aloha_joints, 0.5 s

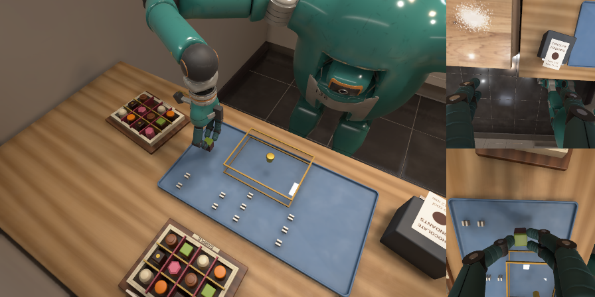R joints 96 80 -60 116 94 -90 -124, 467 -244 72, 0 1 -100, -100 -7 0, 17, tips 0 -17 145, 12 17 147, -12 17 147. L joints 115 119 -54 110 -61 115 -62, 341 440 295, 0 0 -100, 0 -100 0, 126, tips 0 75 145, 12 -74 147, -12 -74 147. Torso joints 366. Base. Camera 816 25 614, -51 -32 -80, -52 85 -1
[1.999, 2.071, -0.936, 1.921, -1.059, 2.008, -1.080, 1.00, 0.000, 0.075, 0.145, 0.012, -0.074, 0.147, -0.012, -0.074, 0.147, 1.682, 1.391, -1.056, 2.029, 1.647, -1.577, -2.172, 0.14, 0.000, -0.017, 0.145, 0.012, 0.017, 0.147, -0.012, 0.017, 0.147, 0.366, 0.000, 0.000, 0.000]

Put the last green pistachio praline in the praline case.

[2.000, 2.072, -0.935, 1.921, -1.059, 2.009, -1.079, 1.00, 0.000, 0.075, 0.145, 0.012, -0.074, 0.147, -0.012, -0.074, 0.147, 1.628, 1.561, -1.022, 2.054, 1.702, -1.545, -1.939, 0.02, 0.000, -0.009, 0.142, 0.012, 0.011, 0.144, -0.012, 0.011, 0.144, 0.366, 0.000, 0.000, 0.000]
